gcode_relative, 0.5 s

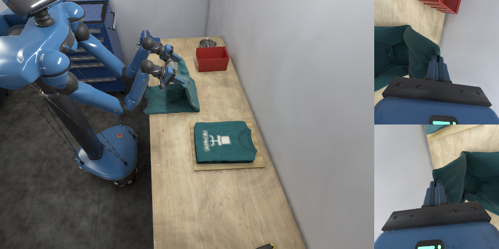R 649 -105 1134, 83 -2 -55, -55 1 -83, 4. L 659 113 1132, 84 -2 -55, 55 -2 84, 5. Base. Camera 528 -1018 1991, 10 57 -81, 99 -14 3

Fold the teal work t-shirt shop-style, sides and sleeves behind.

T1 G91 G1 X-27.2 Y1.4 Z-26.9 A-0.2 B-1.3 C0.1 S0.2
T2 G91 G1 X-26.4 Y0.0 Z-27.4 A0.1 B-1.3 C0.0 S0.0
